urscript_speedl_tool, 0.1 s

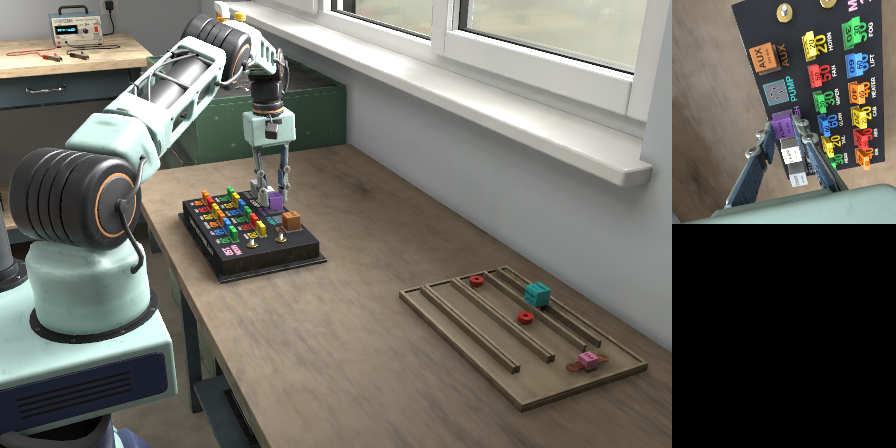R -134 564 1397, 3 100 1, -91 3 -42, 28. Base. Camera 645, 0 41 91, 100 0 0

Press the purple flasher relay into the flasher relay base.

speedl(in_tool([0.000, 0.000, 0.014, -0.02, 0.02, 0.01]), a=5)
rq_move(255)
set_base([0.000, 0.000, 0.00])
